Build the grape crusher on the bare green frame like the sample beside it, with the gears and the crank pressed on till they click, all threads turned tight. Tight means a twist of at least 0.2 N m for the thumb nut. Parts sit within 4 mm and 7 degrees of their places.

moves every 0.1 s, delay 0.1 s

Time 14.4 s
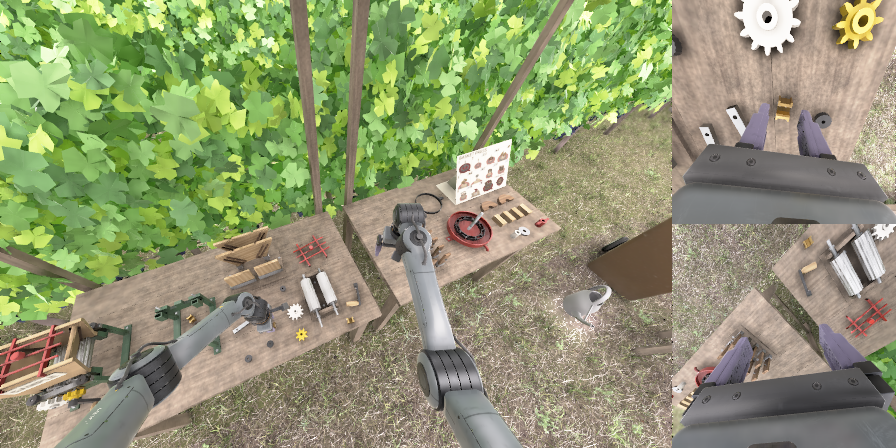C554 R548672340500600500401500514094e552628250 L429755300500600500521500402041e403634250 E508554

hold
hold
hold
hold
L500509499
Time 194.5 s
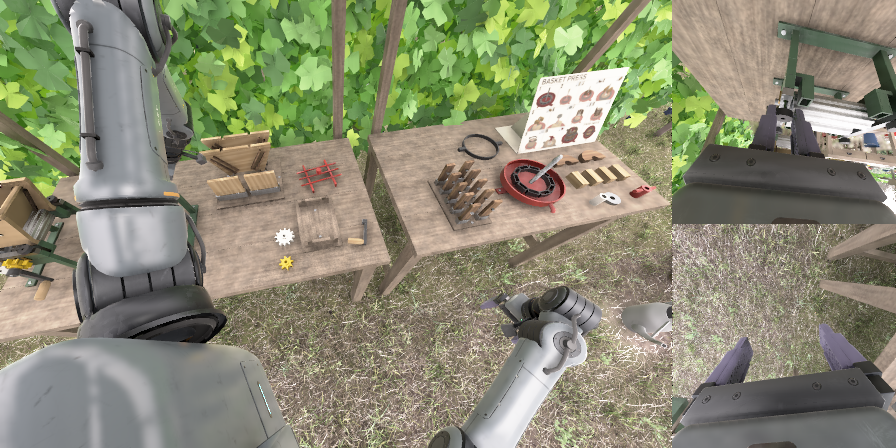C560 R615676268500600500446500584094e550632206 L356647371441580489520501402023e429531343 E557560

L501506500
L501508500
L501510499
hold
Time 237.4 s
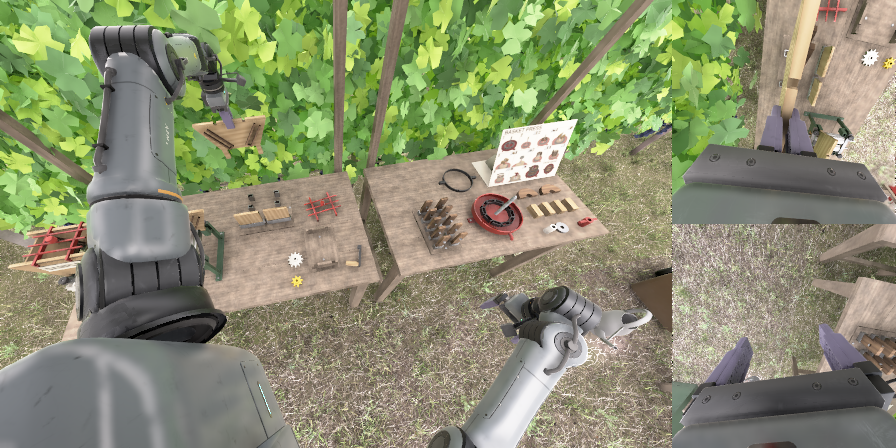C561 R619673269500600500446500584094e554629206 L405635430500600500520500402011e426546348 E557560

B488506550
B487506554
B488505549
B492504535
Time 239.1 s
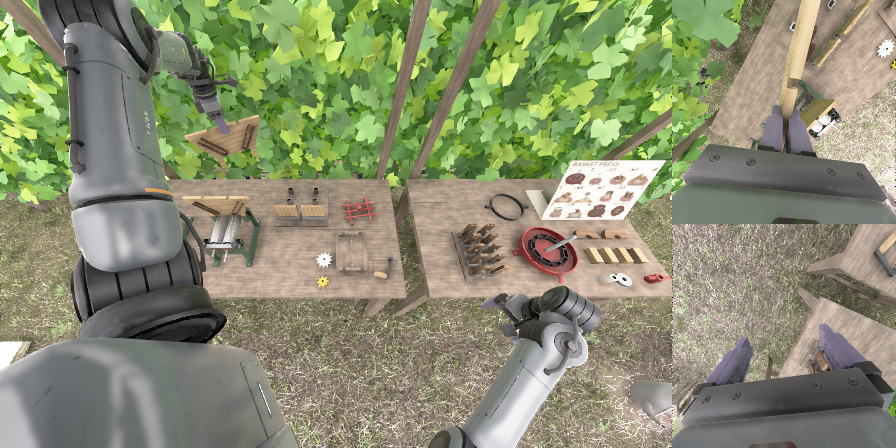C559 R613672271500600500446500584094e548628208 L397631421500600501548500412011e418532345 E557560

L491495468499476500500
L491496468499476500500
L491497468500475500500
L491497468500475500500
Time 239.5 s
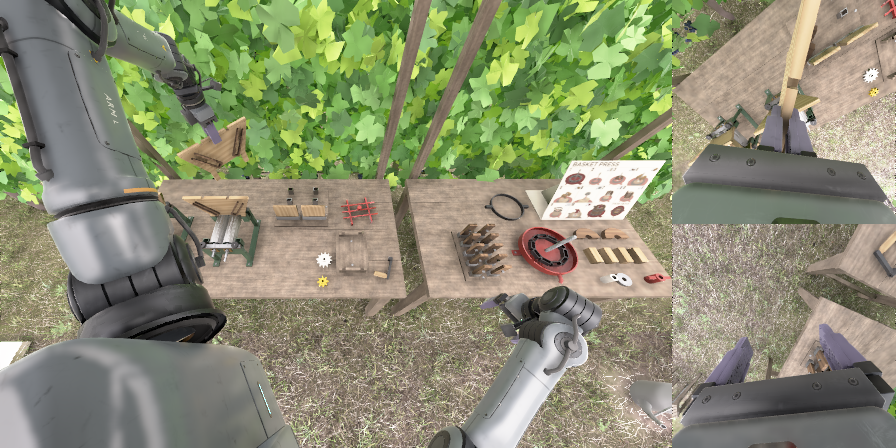C559 R613672271500600500446500584094e548628208 L393630407500600500577500436011e413521337 E557560

L491498468499476500500
L491498469499476500500
L491498469500475500500
L491499468500475500500
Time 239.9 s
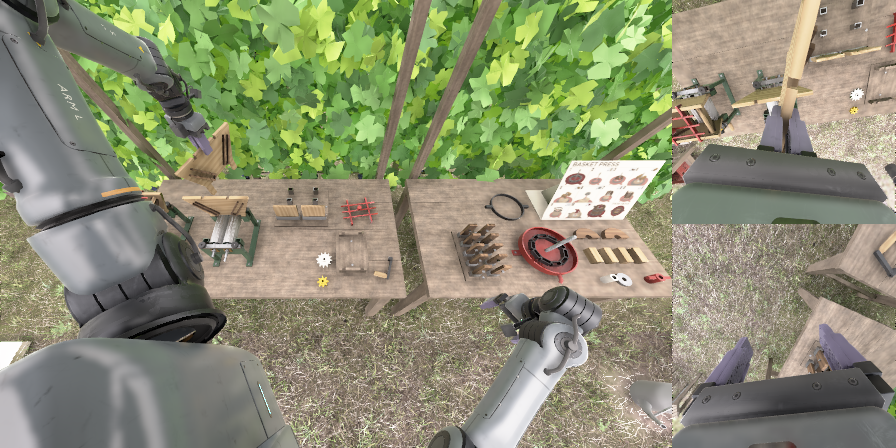C559 R613672270500600500446500584094e548628208 L389629393500600500595500469011e407514328 E557560

L491499468499476500500
L491499469499476500500
L492501470500476500500
L492503471500475500500
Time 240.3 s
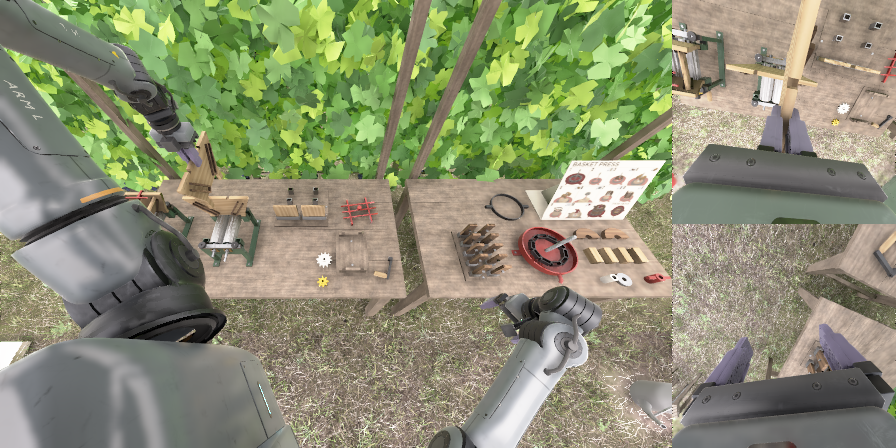C559 R613672271500600500446500584094e548628208 L385629379500600500600500507011e401509319 E557560

L492506473500475500500
L493509475500476500500
L494513478499476500500
L495516481499476500500
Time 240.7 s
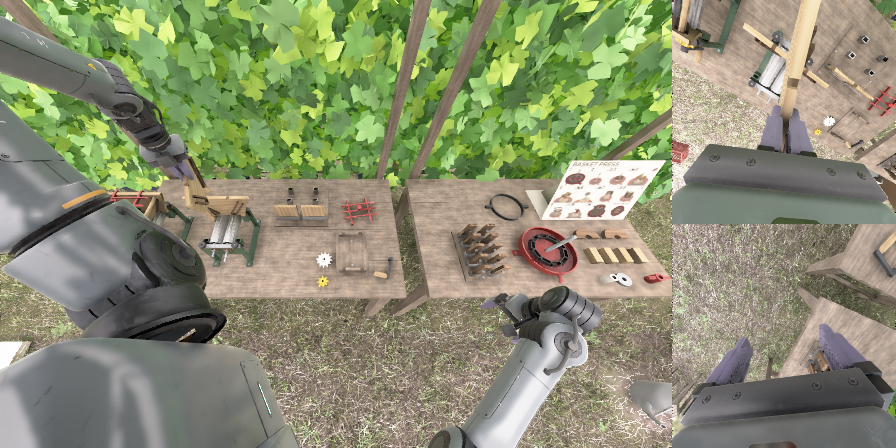C559 R613672271500600500446500584094e548628208 L382632366500600500590500544011e394507311 E557560

L496520484500476500500
L496523486500476500500
L497526489500475500500
L497528491500475500500
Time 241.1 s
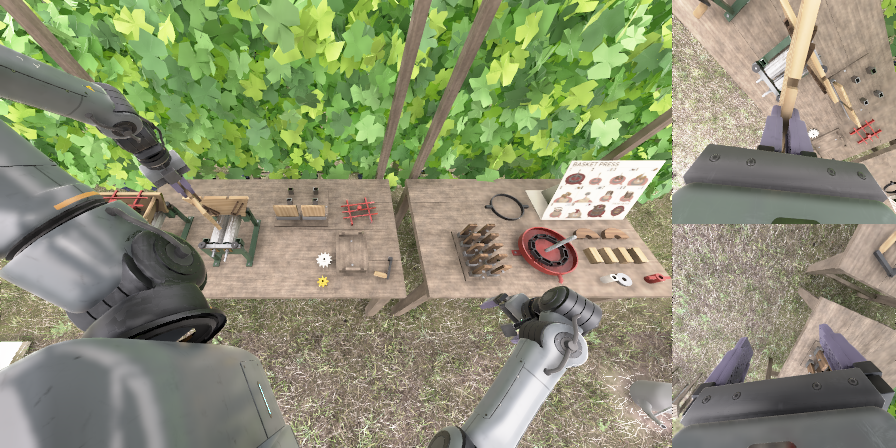C559 R613672271500600500446500584094e548628208 L380640360500600500571500570011e388512310 E557560

L498531491500476500500
L498531492500476500500
L498531492500476500500
L497530493500476501500
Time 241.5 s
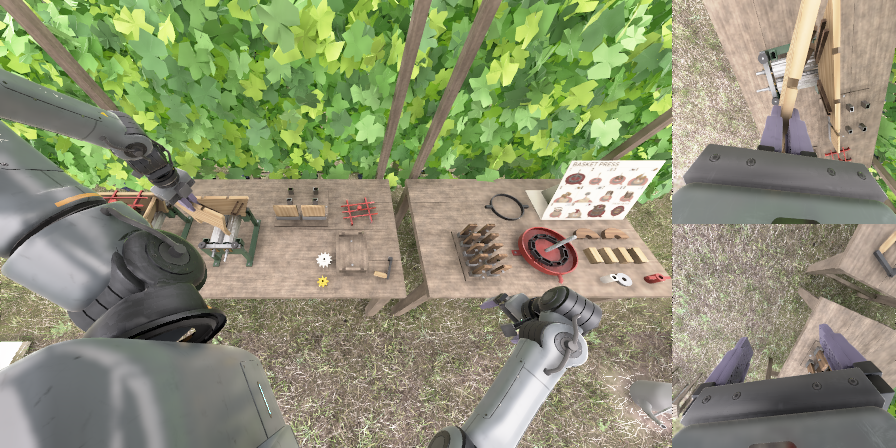C559 R613672271500600500446500584094e548628208 L379653355500600500540500592011e381521313 E557560

L498528493500478501500
L499524494500481500500
L499519497500489500500
L499514499500496500500
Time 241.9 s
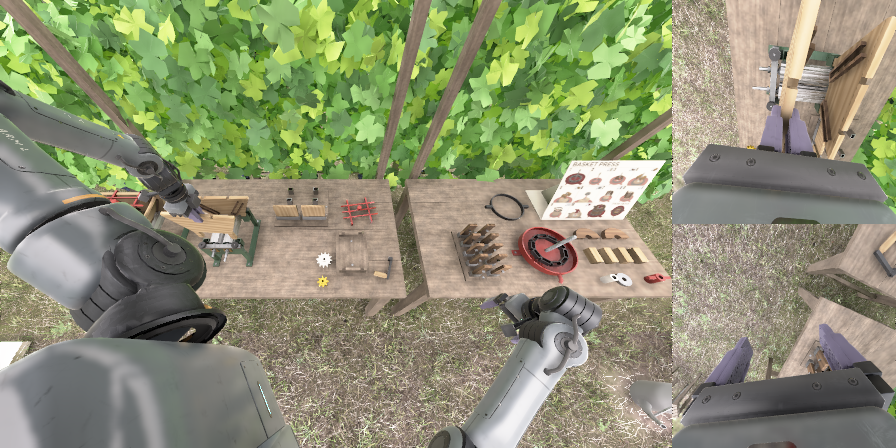C559 R613672270500600500446500584094e548628208 L378667352500600500503500600011e377530316 E557560

L500507500
hold
hold
hold
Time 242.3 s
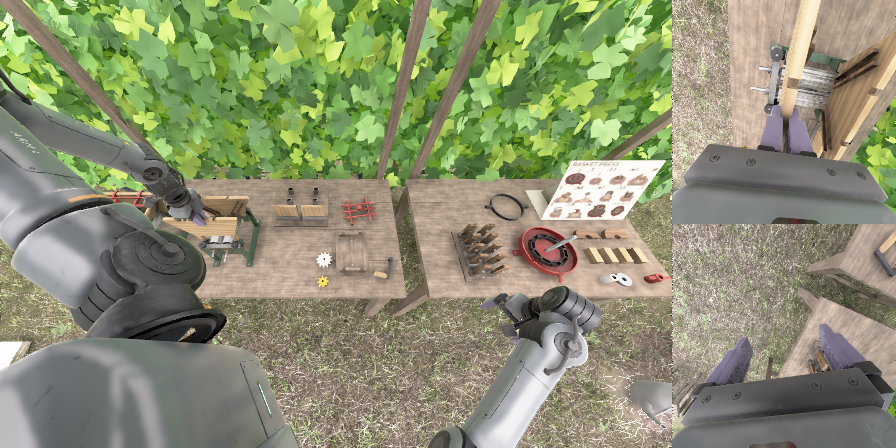C559 R613672271500600500446500584094e548628208 L378671352500600500499500600011e377533318 E557560

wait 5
L500500500
L500503500
L500505500501500499500
L499505500
L499504500
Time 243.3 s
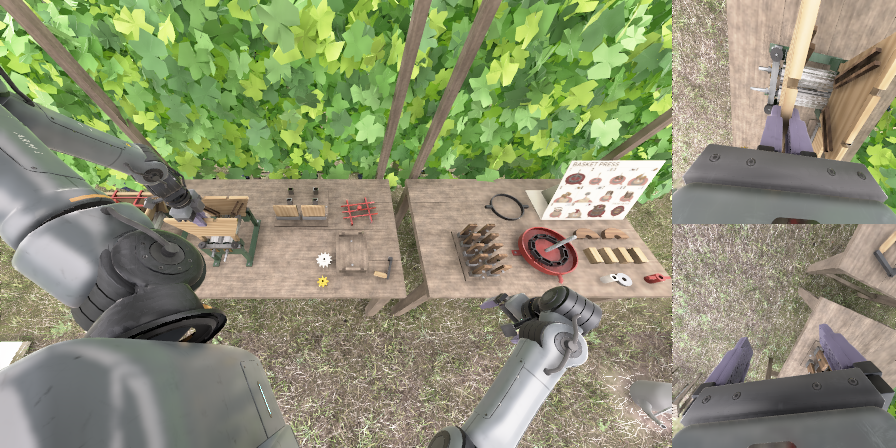C559 R613672271500600500446500584094e548628208 L378673352501600500499500600011e377534319 E557560

L500504500
L500505500
L500505500
L500505500
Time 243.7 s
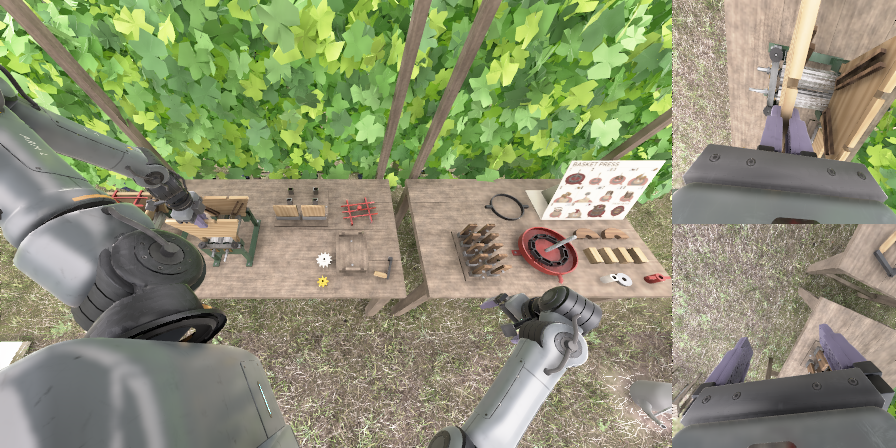C559 R613672271500600500446500584094e548628208 L378675352501600501499499600011e377536320 E557560

L500504500
L500504500
L500505500
L500505500
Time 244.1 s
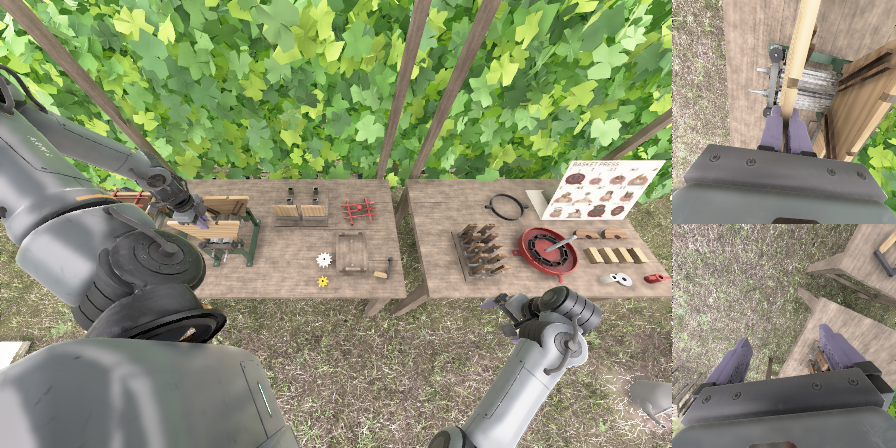C559 R613672271500600500446500584094e548628208 L378678351501600501499499600011e377538321 E557560

L500505500
L500505500
L500504500
L500504501
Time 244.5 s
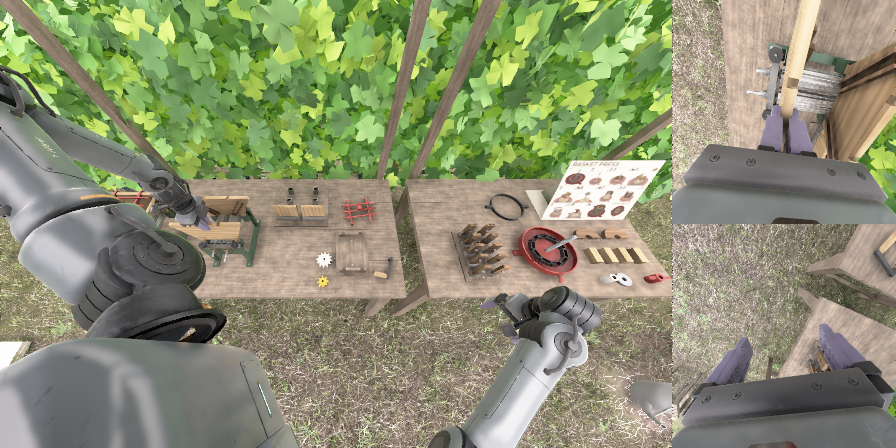C559 R613672271500600500446500584094e548628208 L378680351501600501499499600011e377540322 E557560

L500505501
L500504500
hold
hold
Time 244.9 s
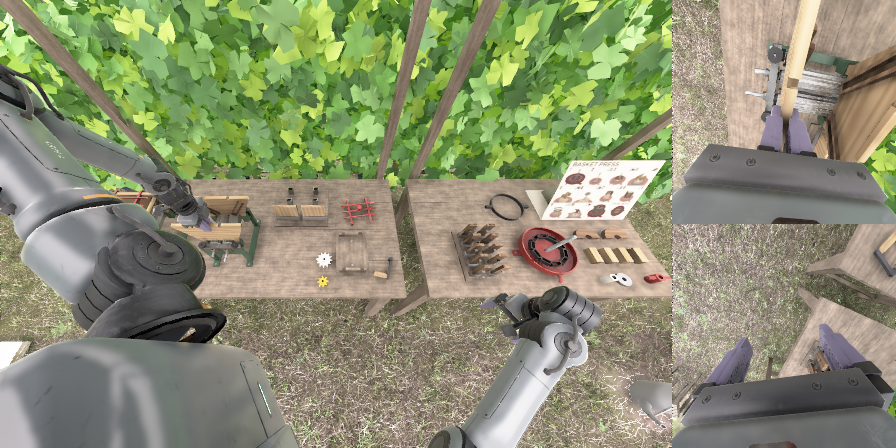C559 R613672271500600500446500584094e548628208 L378682352500600501499499600011e377542323 E557560

L500501500500500500512
hold
hold
hold
hold
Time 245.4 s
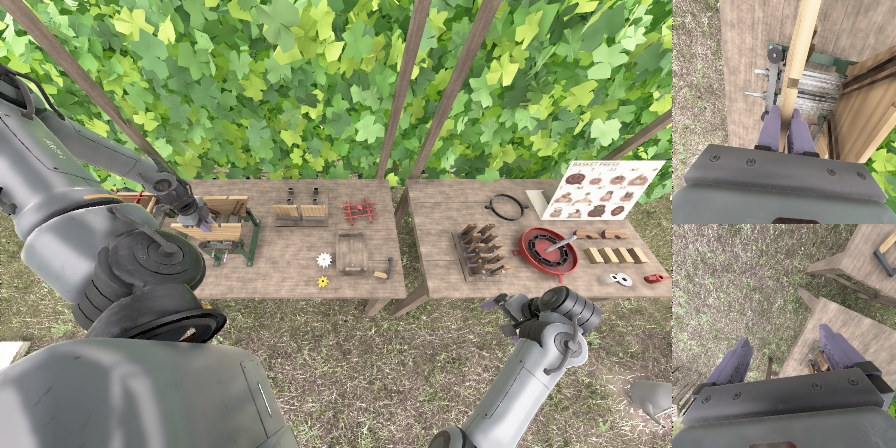C559 R613672271500600500446500584094e548628208 L378682352500600500499500600023e377542324 E557560

L500499500
hold
hold
hold
